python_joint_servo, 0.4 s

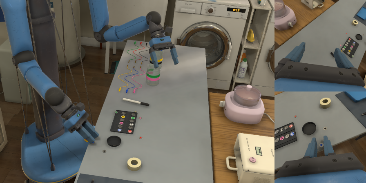R joints 9 -1 94 30 -54 139, 582 -206 32, 69 29 -66, 39 -92 0, 24. L joints 17 2 122 27 -85 149, 549 258 191, 67 -26 -69, -36 -93 0, 94. Torso joints 694. Camera 1404 -853 967, -56 61 -56, 71 70 6
right.servo_j([0.159, -0.011, 1.648, 0.518, -0.940, 2.421])
right.gripper.move(0.024)
left.servo_j([0.305, 0.036, 2.133, 0.465, -1.492, 2.597])
left.gripper.move(0.094)
torso.move(0.694)

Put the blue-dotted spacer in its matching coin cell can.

right.servo_j([0.160, -0.011, 1.616, 0.530, -0.914, 2.401])
left.servo_j([0.304, 0.036, 2.133, 0.464, -1.492, 2.597])
